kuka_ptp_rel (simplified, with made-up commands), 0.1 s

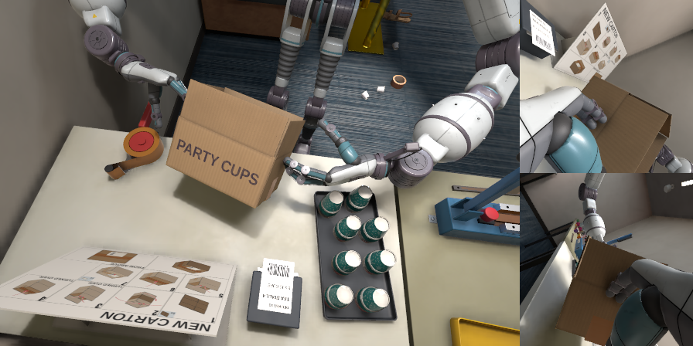R joints 81 70 -97 99 -4 36 31, 640 -259 151, 54 48 -69, -18 87 46, 110, tips 22 -7 153, 30 122 155, 6 123 154. L joints 44 49 -47 92 142 -47 13, 628 109 197, -39 -92 7, -87 40 29, 111, tips 21 7 153, 30 -124 154, 5 -125 154. Torso joints 535. Base. Camera 1032 104 784, -44 -12 -89, -33 95 3

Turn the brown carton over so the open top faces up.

R: PTP_REL {A1 1.70, A2 -0.23, A3 -2.14, A4 0.60, A5 -1.32, A6 -2.05, A7 5.46}
R: GRIP(117.8)
L: PTP_REL {A1 2.62, A2 -0.02, A3 -2.34, A4 -1.38, A5 -1.18, A6 -1.10, A7 4.91}
L: GRIP(113.7)
